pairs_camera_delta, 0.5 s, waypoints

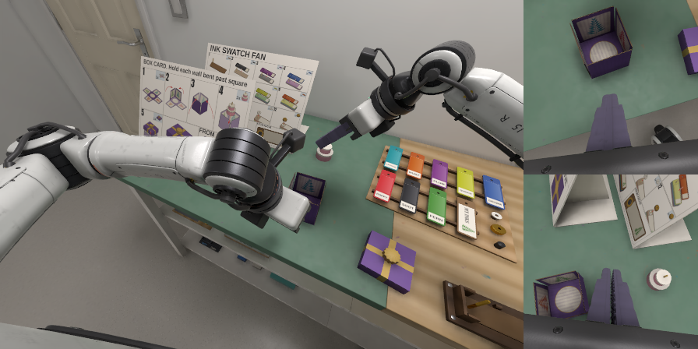R 156 -83 524, -40 27 88, 71 -52 48, 3. L 46 93 447, 28 41 87, 81 39 -44, 0. Base. Camera 491, 0 -68 -73

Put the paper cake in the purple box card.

R: position x=+9 y=-7 z=+21 rotation rx=-1.0 ry=+3.0 rz=+2.5 grip=+30 | L: position x=+0 y=+0 z=+0 | base forward=+0 left=+0 turn_left=+0.0
